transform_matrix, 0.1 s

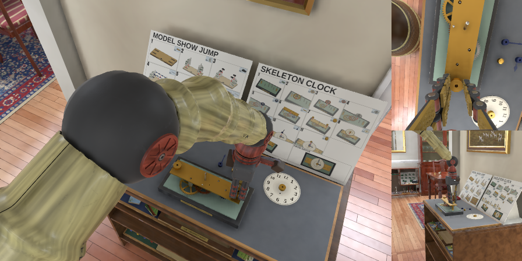R 643 -160 115, 1 0 -100, 98 17 1, 23. Base. Camera 200 -225 895, 58 27 -77, 44 -90 1
matrix: -0.172 0.985 0.010 0.643 0.985 0.172 -0.002 -0.160 -0.004 0.009 -1.000 0.115; gripper: 0.023
base: 0.000 0.000 0.000

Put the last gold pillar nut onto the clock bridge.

matrix: 0.343 0.939 0.009 0.641 0.939 -0.343 -0.004 -0.160 0.000 0.010 -1.000 0.115; gripper: 0.017
